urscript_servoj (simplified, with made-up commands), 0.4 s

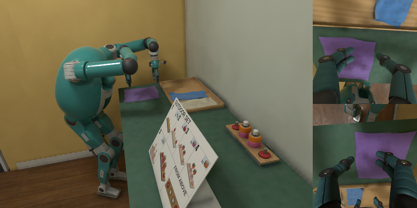R joints 113 18 -67 117 94 -95 8, 255 95 133, -1 1 -100, -42 91 2, 51, tips 0 -35 146, 12 34 147, -12 34 147. L joints 96 69 -61 118 -85 95 8, 435 179 132, 0 1 -100, 43 -90 -1, 51, tips 0 35 146, 12 -33 147, -12 -33 146. Torso joints 419. Base. Camera 868 -1283 667, -27 86 -43, 96 25 -9
right: servoj([1.9771, 0.3168, -1.1736, 2.0389, 1.6357, -1.6546, 0.1349])
right: rq_move(152)
right: set_thumb([0.000, -0.035, 0.146])
right: set_index([0.012, 0.034, 0.147])
right: set_middle([-0.012, 0.034, 0.147])
left: servoj([1.6830, 1.1995, -1.0633, 2.0672, -1.4773, 1.6568, 0.1316])
left: rq_move(152)
left: set_thumb([0.000, 0.035, 0.146])
left: set_index([0.012, -0.033, 0.147])
left: set_middle([-0.012, -0.033, 0.146])
set_torso([0.419])
set_base([0.000, 0.000, 0.0000])

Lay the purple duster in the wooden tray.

right: servoj([1.9982, 0.1865, -1.2095, 1.9708, 1.5981, -1.6300, 0.1942])
right: rq_move(151)
right: set_middle([-0.012, 0.033, 0.147])
left: servoj([1.6053, 1.3277, -1.0437, 2.1846, -1.4788, 1.6088, 0.1108])
set_base([0.000, 0.000, -0.0001])
